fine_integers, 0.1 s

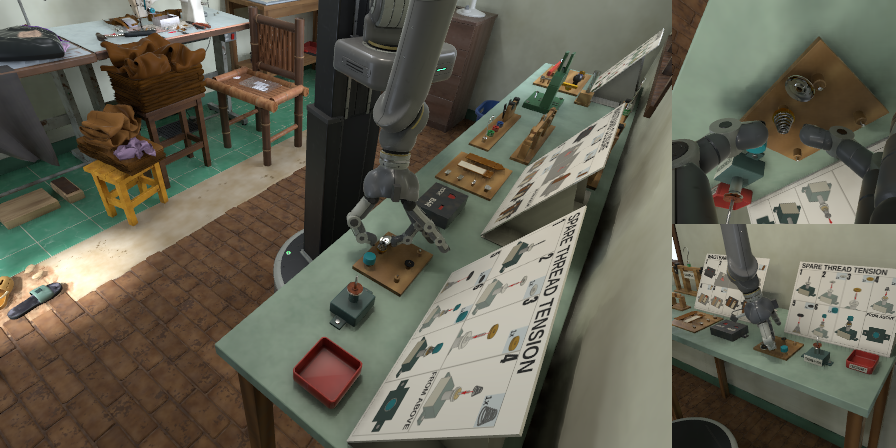R 415 -275 39, 24 -17 -96, 57 82 0, 29, tips 0 -27 158, 30 116 165, 0 25 160, -30 125 157. Camera 825 -748 603, -59 48 -65, 58 81 8
41470,-27470,3949,8597,27271,-1289,2882,0,-2705,15771,3034,11564,16466,0,2507,15998,-3034,12465,15668

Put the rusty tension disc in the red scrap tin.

42536,-29271,5939,8717,27237,-1306,3072,0,-2801,15733,3034,12092,15989,0,2611,15998,-3034,12476,15657
